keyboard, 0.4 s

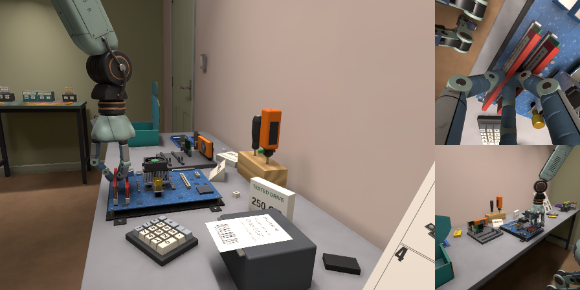R -236 240 603, 2 100 -3, 94 -1 35, 1, tips 0 -11 145, 4 5 145, -6 5 144. Base. Camera 303, 1 25 97, 100 -4 0

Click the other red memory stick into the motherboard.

> f4 w1 z33
